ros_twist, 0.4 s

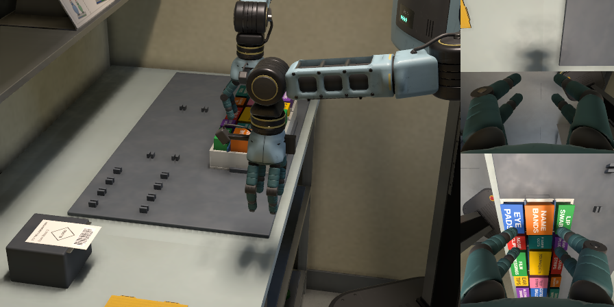R 459 -116 131, 0 -1 -100, 87 -49 1, 59, tips 19 -37 131, 19 38 131, -19 37 131, -19 -37 131. L 560 260 135, 0 0 -100, -51 -86 0, 49, tips 19 33 131, 19 -32 131, -19 -32 131, -19 32 131. Base. Camera 992 1365 810, -28 -85 -45, -95 31 0

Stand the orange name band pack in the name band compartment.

right_twist: {linear: {x: -0.107, y: -0.099, z: 0.140}, angular: {x: 0.00, y: -0.01, z: 0.00}}
right_gripper: {position: 0.061}
right_thumb: {thumb_x: 0.000, thumb_y: 0.000, thumb_z: 0.000}
right_index: {index_x: 0.000, index_y: 0.000, index_z: 0.000}
right_middle: {middle_x: 0.000, middle_y: 0.000, middle_z: 0.000}
right_ring: {ring_x: 0.000, ring_y: 0.000, ring_z: 0.000}
left_twist: {linear: {x: 0.000, y: -0.001, z: 0.001}, angular: {x: 0.00, y: 0.00, z: 0.00}}
left_gripper: {position: 0.049}
left_thumb: {thumb_x: 0.000, thumb_y: 0.000, thumb_z: 0.000}
left_index: {index_x: 0.000, index_y: 0.000, index_z: 0.000}
left_middle: {middle_x: 0.000, middle_y: 0.000, middle_z: 0.000}
left_ring: {ring_x: 0.000, ring_y: 0.000, ring_z: 0.000}
cmd_vel: {linear: {x: 0.000, y: 0.000}, angular: {z: 0.000}}
